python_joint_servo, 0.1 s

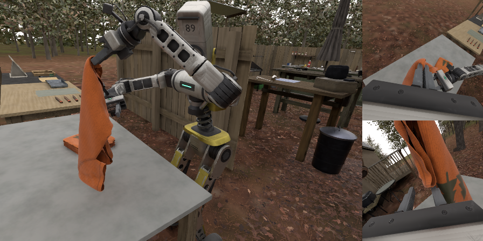R joints 73 37 -78 102 104 -14 -11, 512 53 1086, 35 93 -13, 89 -38 -26, 40. L joints 104 37 -62 83 97 -73 2, 555 94 1289, 53 -62 -58, -76 -65 0, 4. Torso joints 408. Base. Camera 733 772 1347, -57 -74 -35, -80 60 6
right.servo_j([1.281, 0.649, -1.353, 1.780, 1.813, -0.245, -0.200])
right.gripper.move(0.040)
left.servo_j([1.819, 0.648, -1.079, 1.448, 1.687, -1.268, 0.037])
left.gripper.move(0.004)
torso.move(0.408)
base.move(0.000, 0.000, 0.000)

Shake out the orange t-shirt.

right.servo_j([1.311, 0.623, -1.389, 1.755, 1.826, -0.223, -0.199])
left.gripper.move(0.005)
